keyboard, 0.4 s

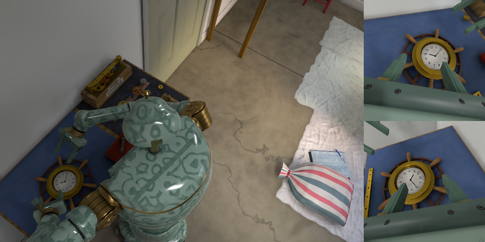R -426 1258 467, -50 61 -62, -79 -2 62, 70. L -438 1250 274, -32 64 70, 91 -1 42, 69. Base. Camera 1396, 9 88 47, 100 -10 0

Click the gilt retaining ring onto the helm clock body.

R> d2 r2 w2 L> a7 r6 s7 q1
